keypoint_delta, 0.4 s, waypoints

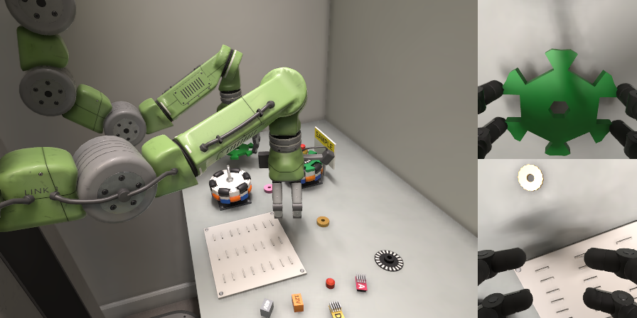R 60 438 518, 0 100 0, -11 0 -99, 44, tips 18 -32 134, 18 28 130, -18 29 130, -18 -29 130. L -51 449 827, 0 100 0, -99 0 15, 96, tips 18 58 148, 18 -54 147, -18 -54 147, -18 57 146. Base. Camera 513, -5 51 86, 99 10 0

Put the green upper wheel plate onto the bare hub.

R500500499500500505499500496t500500498i500504502m500504501r500497501 L485432358513500464483502536t500494501i500515500m500515501r500482501 B500500500
